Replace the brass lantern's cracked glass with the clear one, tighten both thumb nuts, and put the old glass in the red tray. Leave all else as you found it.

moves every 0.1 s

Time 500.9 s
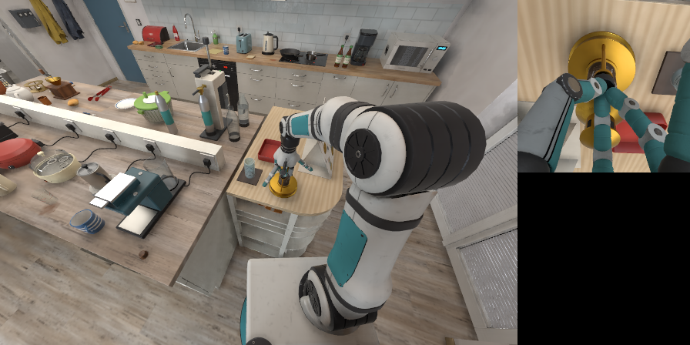C550 R527646381501600503454498589003t500491646i612464631m505508646r492507646l387463629e540531293

R502509499499447498500r501502500
R502509499499447499500t500496502
R502509499499447499500t500495502m503501501
R501509499499447498500t500495503
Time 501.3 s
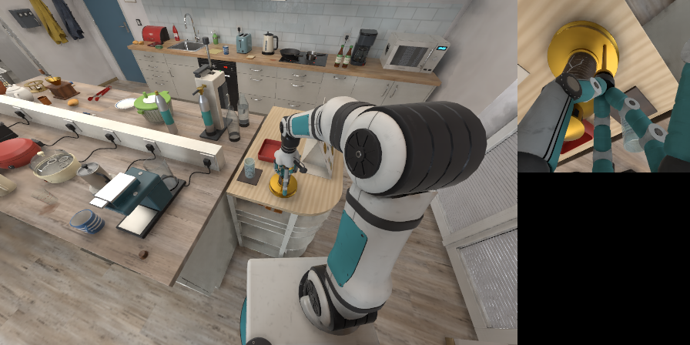C550 R527646381501600503404500529003t500491646i612464630m505508646r492507646l387463629e540531293

R501509499499446498500m503502502
R502509499499446499500t500495503r501502501
R501509499499447499500
R501509499500447499500t500494503r502502501
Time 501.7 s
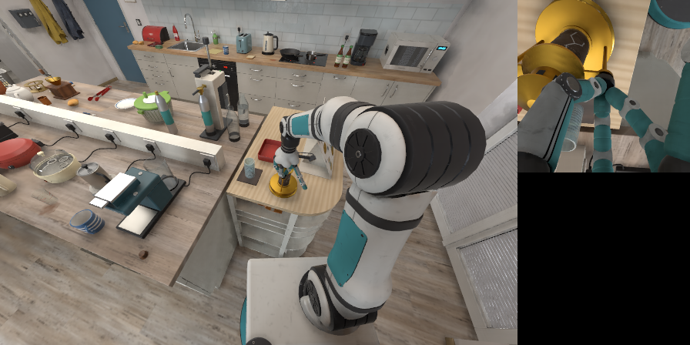C550 R527646381501600503412502452003t500491646i612464630m506508646r493507646l387463629e540531293

R501509499500447499500m502502502r502503502
R501509499499447498500m501502502
R501509499499446498500t500494503r502504502
R502506500499454499500t500494503r502505502
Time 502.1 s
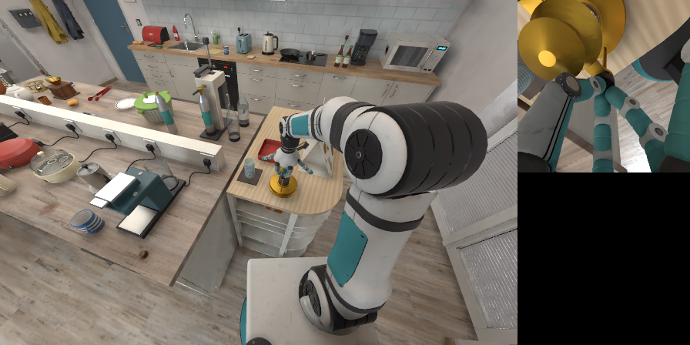C550 R527646381501600503472504404003t500490646i612464630m506507646r494506646l387463629e540531293

R502500500499475500500m500503502
R501497499r502506502
R501497499t500501500i502499498r501503501
Rt500504498m499500499r500500499
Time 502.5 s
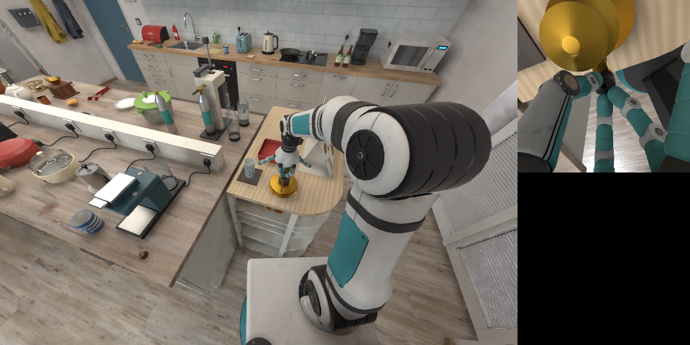C550 R527645380501600502494503400011t500485649i612464630m508510648r494511648l387463629e541531291

Rt500505498r500498499
Ri500500499
R502499499500508500500
R502499498500528500500
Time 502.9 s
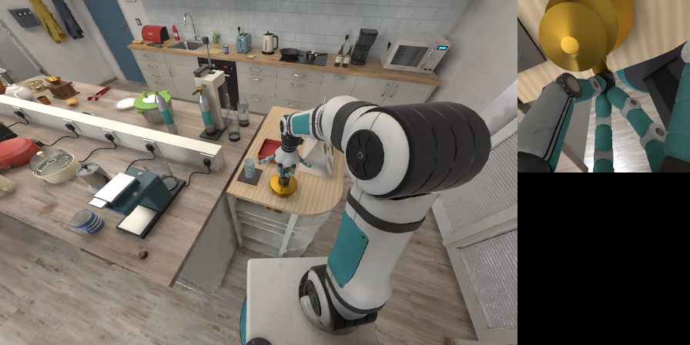C550 R527645380501600502489503401006t500489647i611464631m507509647r493509647l387463629e541531292

R501499498501545501500i503499497
R501499499501551501500i504498496
R501499499501552501500i504498496
R501500499500552502500i504499496
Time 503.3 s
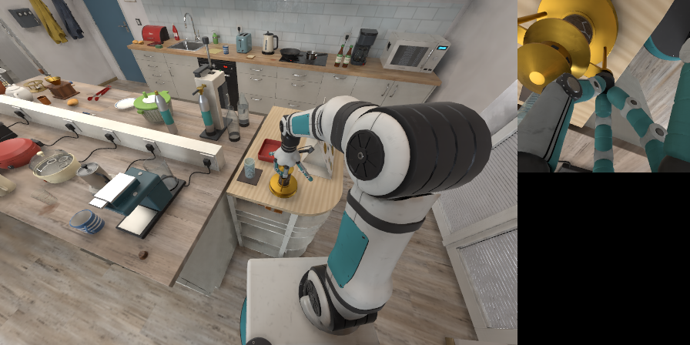C550 R527645380501600503432503426006t500490647i611464631m507509647r493509647l387463629e540531291

R501499499500552502500i503499497
R501499499501552501500
R501499499501552501500
R501499499500552501500
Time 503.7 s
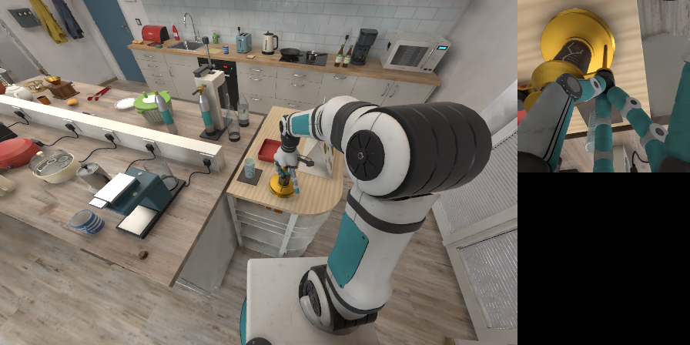C550 R527645380501600503400501507006t500490647i612464630m507509647r493509647l387463629e540531291

R501500499500552502500
R501500499501552502500
R502499498501552501500
R501499498500552501500
